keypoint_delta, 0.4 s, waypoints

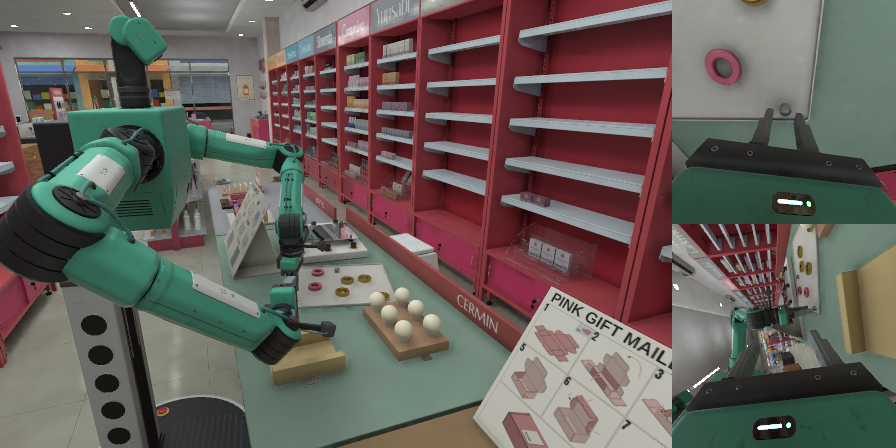R -106 435 819, 4 16 99, 3 99 -16, 74. L -141 575 1134, 0 100 1, -12 1 -99, 31. Base. Camera 618, -1 30 95, 100 2 0

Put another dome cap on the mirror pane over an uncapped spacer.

R500500500500500500500500500 L501524498 B500500500
